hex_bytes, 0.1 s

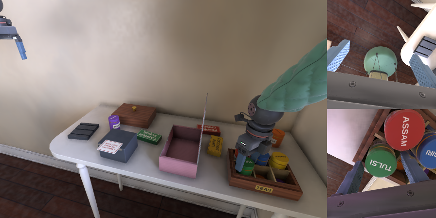R 290 427 412, -1 100 0, 87 1 50, 68. L -684 154 764, 0 100 0, 100 0 1, 110. Base. Camera 505, 1 47 88, 100 -1 0

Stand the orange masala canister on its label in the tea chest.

81688775A800800800620800800800800800800000800800800
